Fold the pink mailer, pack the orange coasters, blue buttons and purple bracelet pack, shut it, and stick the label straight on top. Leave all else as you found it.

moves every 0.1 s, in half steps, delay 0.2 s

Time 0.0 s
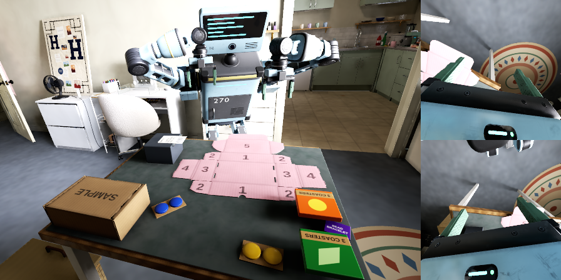C526 R487552509499600501600501509110e414519507 L573566485500600500600500509110e639524520

hold
B504500500
B513501500
B526502501
B539502501
B549502501
B556503501
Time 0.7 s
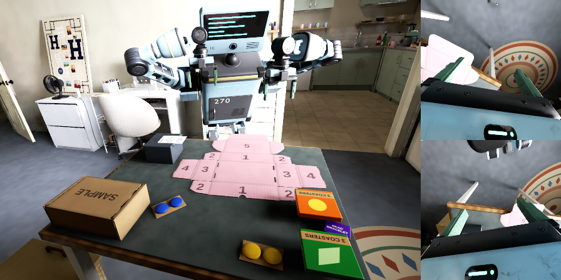C526 R488552504499600500600500509110e415519501 L574566480500600500600500509110e640524515

B561503501
B563503501
B561504501
B556504501
B549503501
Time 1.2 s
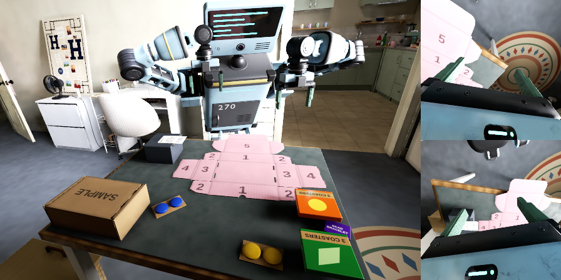C526 R493552473499600501600501510110e419519471 L579566449500600500600500510110e645524485

B540502501
B528501501
B515500500
hold
hold
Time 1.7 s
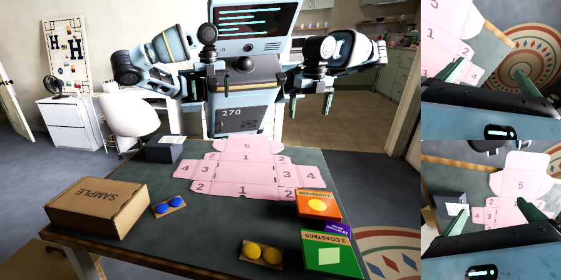C526 R497552447499600501599501510110e424519445 L583567424500600501599500510110e649524461

hold
hold
hold
hold
hold
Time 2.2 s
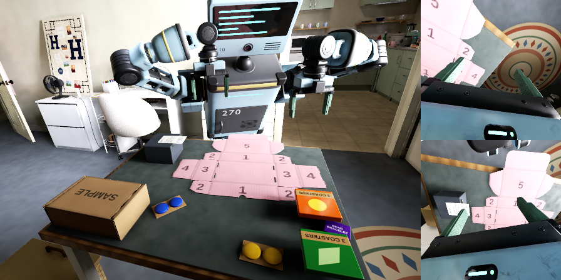C526 R497552447499600501599501510110e424519445 L583566424500600500600500510110e649524460

hold
L496500502500498502500
L490502503502496504500
L482502507504496508500
L473500508505492514500e500500500
L465500512507488516500e502498502
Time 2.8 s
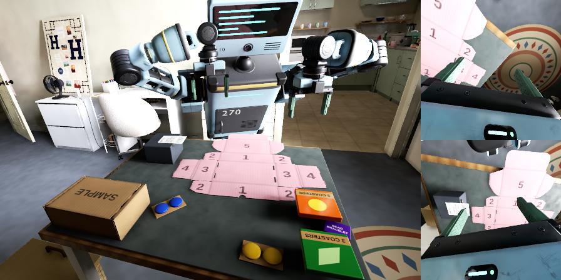C526 R497552447499600501599501510110e424519445 L582567424499600501599501511110e649524459

L457498517511486521500e498502498
L449496519513484525500e500504498
L443492521516480527500e498504496
L436488526520476529500e498504496
L432482528524474531500e498504496
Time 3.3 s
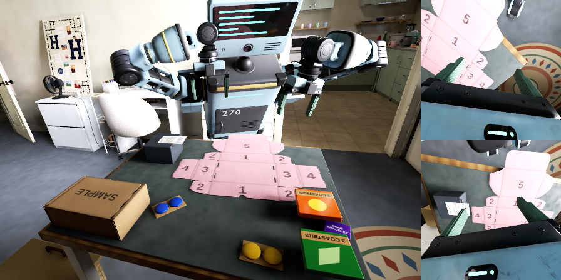C526 R497552447499600501599501510110e424519445 L570566429478597509595519525110e649524459

L428476528528470534500e498506496
L424468528532468534500e498504496
L422458527538464536500e498506496
L422448523544460537500e498510494
L425440520552458537500e498510494
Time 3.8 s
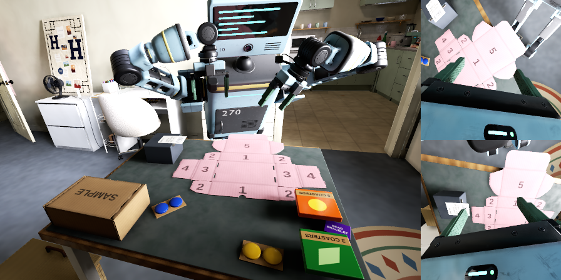C526 R497552447499600501599501510110e424519445 L550559436446582522575534557110e648525458

L427432514558458537500e496506494
L434426504564456536500e496508494
L438422492570456534500e496512492
L447420481576456533500e496512492
L456420467580454531500e498510494
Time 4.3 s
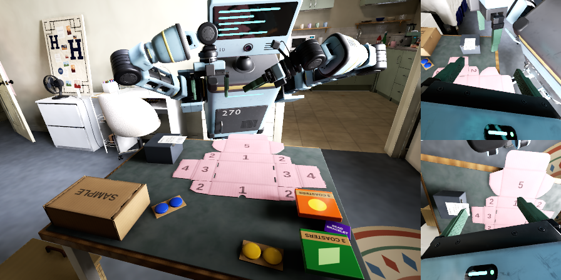C526 R497552447499600501599501510110e424519445 L531541439414544526534510593110e647527456

L465426456586454531500e500508496
L473434442590456531500
L482446431594458530500
L493460421596458530500
L501478416601458528500
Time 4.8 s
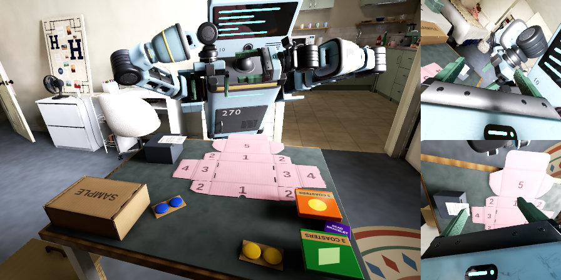C526 R497552447499600501599501510110e424519445 L520521427400503504501439580110e646529454

L509494412603458528500
L515510411601458528500
L521528413601458528500
L525546421603458526500
L528562434601456524500
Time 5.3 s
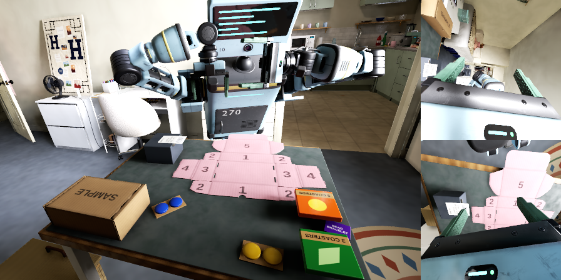C526 R497552447499600501599501510110e424519445 L522519404408494460508400497110e644531452

L531576448597456522500
L534588466595456520500
L537594482591454515500
L536596500585454511500
L537594516582456507500
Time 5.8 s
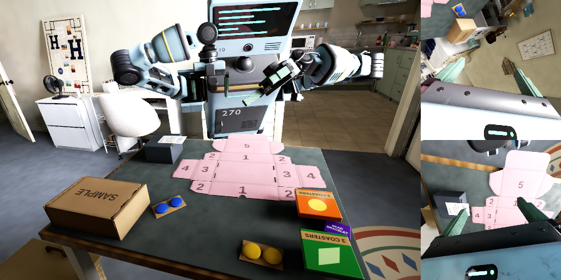C526 R497552447499600501599501510110e424519445 L530539390430528435544445429110e641533449

L536588528578458503500
L534576536572458498500
L528562542564462496500e483502489
L521546545558468495500e479504487
L515534547552472495500
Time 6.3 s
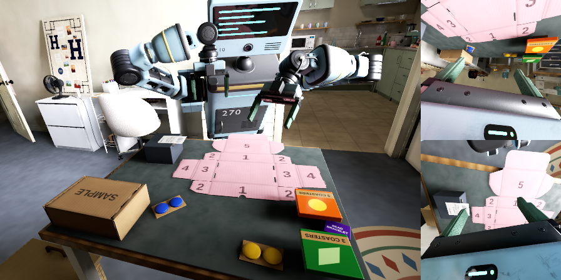C526 R497552447499600501599501510110e424519445 L540562396454571447576501435110e639534447

L513524547549476493500
L511518547545480491500
L509510545539482490500
L509508543535484490500e485504491
L510504541531486492500
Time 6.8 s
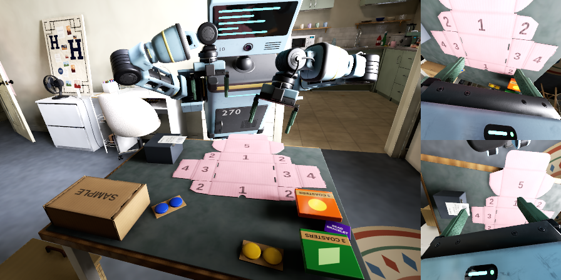C526 R497552447499600501599501510110e424519445 L544570409468592477590521461110e634533445

L508502537527490492500
L506498530523492491500
L504498526518494493500
L505498520514494495500
L505498512510496497500
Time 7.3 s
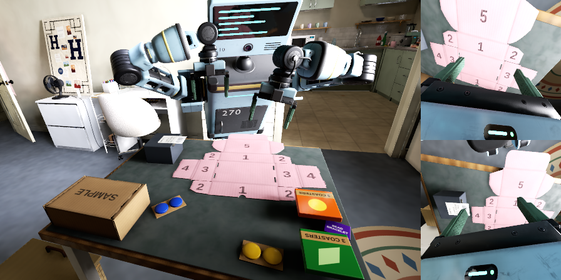C526 R497552447499600501599501510110e424519445 L546570419477597498595522476110e630533443

L504500506
L500500504502500500500
hold
hold
R485538481500508500473 L487544487500500500460
